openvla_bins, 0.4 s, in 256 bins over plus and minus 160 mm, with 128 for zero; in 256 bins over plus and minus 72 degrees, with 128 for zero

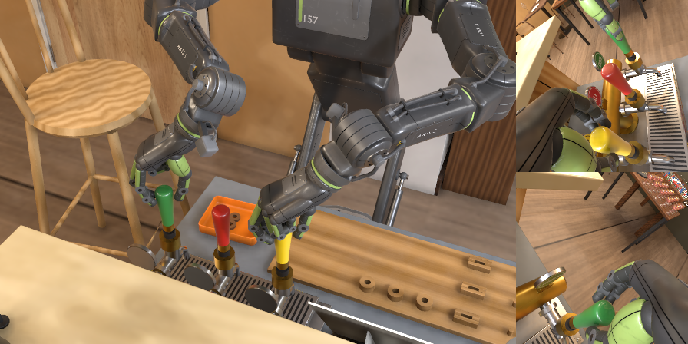R -159 40 1087, 2 76 65, -100 4 -2, 29, tips 14 24 124, 24 68 125, 6 69 125, -10 41 57, -22 40 52. L 41 96 1017, 2 75 66, 100 -5 3, 30, tips 15 -25 124, 24 -70 125, 6 -70 125, -10 -41 57, -22 -41 52. Base. Camera 985, -2 -76 -65

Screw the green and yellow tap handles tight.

128 128 129 127 81 88 89 129 128 128 128 130 128 128 129 128 128 127 133 128 127 132 128 128 129 127 82 88 88 128 129 128 128 128 128 128 128 128 128 129 131 129 129 132 128 128 128
